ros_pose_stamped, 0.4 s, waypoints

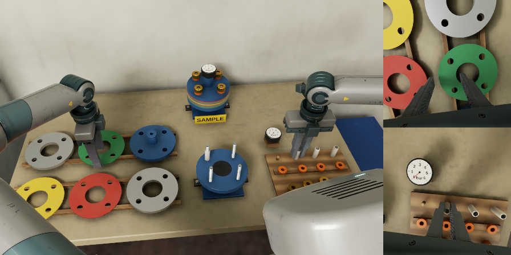R 552 -252 885, 0 0 -100, -13 -99 0, 14. L 647 361 891, 0 0 -100, 100 -8 0, 62. Camera -33 176 1688, 68 -11 -73, -17 -99 -1
right_pose: {position: {x: 0.5523, y: -0.2520, z: 0.8851}, orientation: {x: -0.998, y: 0.064, z: 0.001, w: 0.001}}
right_gripper: {position: 0.0136}
left_pose: {position: {x: 0.6474, y: 0.3605, z: 0.8908}, orientation: {x: -0.735, y: -0.678, z: 0.001, w: 0.000}}
left_gripper: {position: 0.0621}

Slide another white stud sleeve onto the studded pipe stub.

right_pose: {position: {x: 0.5446, y: -0.2305, z: 0.9545}, orientation: {x: -0.998, y: 0.064, z: 0.000, w: 0.001}}
right_gripper: {position: 0.0078}
left_pose: {position: {x: 0.6474, y: 0.3604, z: 0.8908}, orientation: {x: -0.735, y: -0.678, z: 0.001, w: 0.000}}
